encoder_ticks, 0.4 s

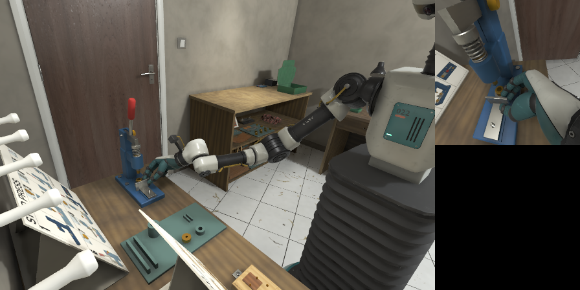R joints 23 32 67 -5 -43 111, 592 -579 50, 75 8 -66, 3 -100 -9, 12, tips 15 33 124, 24 61 125, 6 61 125, -10 40 65, -22 39 58. Torso joints 292. Base. Camera 845 147 559, -56 -71 -42, -80 60 7
2313,2417,2807,1996,1555,3311,12,15,33,124,24,61,125,6,61,125,-10,40,65,-22,39,58,292,0,0,2048

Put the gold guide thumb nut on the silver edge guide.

2218,2475,2950,2038,1488,3354,30,15,24,124,24,69,125,6,70,125,-10,40,66,-21,39,59,292,0,0,2048
